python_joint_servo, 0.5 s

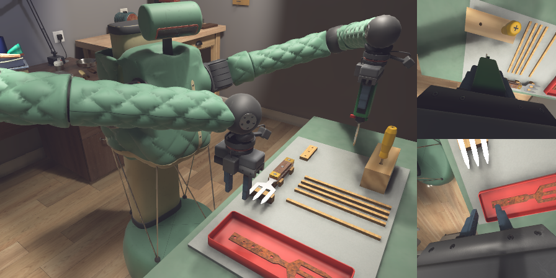R joints 133 52 -124 122 -67 79 -38, 625 -234 133, 0 0 -100, 99 16 0, 39. L joints 114 52 -91 107 110 -102 67, 705 258 250, 0 0 -100, 18 -98 0, 42. Torso joints 445. Camera 1024 -714 625, -63 60 -49, 69 72 0
right.servo_j([2.328, 0.903, -2.157, 2.137, -1.172, 1.378, -0.671])
right.gripper.move(0.039)
left.servo_j([1.994, 0.906, -1.590, 1.863, 1.914, -1.786, 1.171])
left.gripper.move(0.042)
torso.move(0.445)

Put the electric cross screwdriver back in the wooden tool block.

right.servo_j([2.329, 0.903, -2.156, 2.137, -1.172, 1.379, -0.671])
left.servo_j([1.964, 0.887, -1.598, 1.669, 1.840, -1.814, 0.981])
left.gripper.move(0.032)
